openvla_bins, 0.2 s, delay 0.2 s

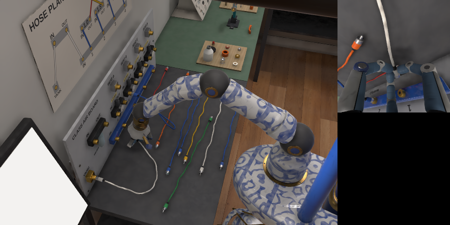R -138 120 1530, -15 49 86, -99 -10 -12, 7, tips 0 -10 130, 8 12 131, -10 -3 129. Base. Camera 2029, -1 -69 -72

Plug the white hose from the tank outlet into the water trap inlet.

130 117 100 124 122 124 0 128 128 128 128 128 128 128 128 128 128 128 128
